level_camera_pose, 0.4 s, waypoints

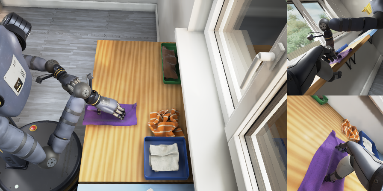R -102 1072 678, 2 100 0, 100 -2 1, 96, tips 15 -8 123, 21 106 124, 4 106 125, -13 107 122, -28 103 103. L -277 1075 765, 55 64 -54, -46 77 45, 42, tips 15 -18 124, 21 -76 125, 4 -76 125, -13 -76 122, -27 -77 110. Base. Camera 1846, 4 80 59, 100 -5 0
R474768419502600500600498501096t500500500i500500500m500500500r500500500l500500500 L431769441555564446454577545042t500500500i500500500m500500500r500500500l500500500 B500500500

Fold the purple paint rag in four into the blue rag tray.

R474764419501600500600499502089t500504502i500494501m500492501r500496500l500497502 L431768441554565447453576545043
